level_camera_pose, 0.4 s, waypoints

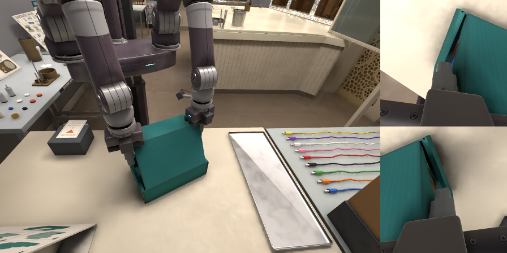R -160 439 354, 0 100 0, -93 0 -36, 0. L 53 439 482, 0 100 -1, -76 -1 -65, 0. Base. Camera 581, 4 64 77, 100 -6 0
R460610338500600500407500464000 L513610371500600499424499435000 B500500500

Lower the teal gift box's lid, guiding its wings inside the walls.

R455617347499600500407500464000 L509617378500600500424500435000
